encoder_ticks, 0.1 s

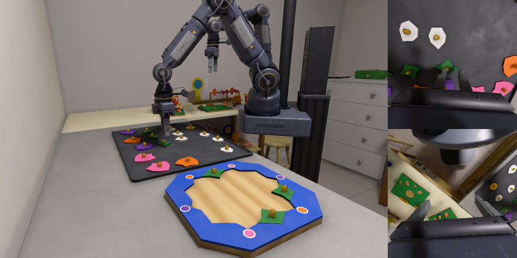R joints -30 10 4 107 -18 75 41, 342 -91 281, 0 0 -100, 0 100 0, 110. L joints 14 31 -22 100 -9 41 13, 411 431 61, 0 0 -100, -63 77 0, 28. Torso joints 510. Base. Camera 56 1183 304, 29 -92 -27, -95 -30 -2
1707,2163,2096,3265,1844,2905,2510,110,2207,2395,1795,3185,1947,2513,2197,28,510,0,0,2048

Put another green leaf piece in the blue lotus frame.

1707,2163,2096,3265,1845,2905,2510,110,2200,2425,1804,3166,1948,2509,2200,28,510,0,0,2048
